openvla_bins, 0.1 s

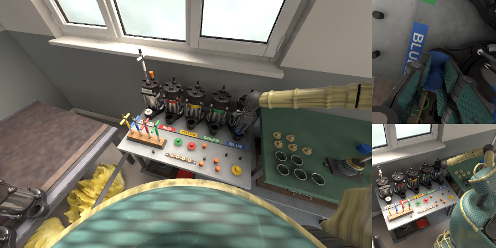R 352 27 861, 0 65 76, 29 -73 62, 20. Base. Camera 824, 0 -64 -77

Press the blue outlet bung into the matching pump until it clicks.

128 128 129 128 128 128 23 128 128 128
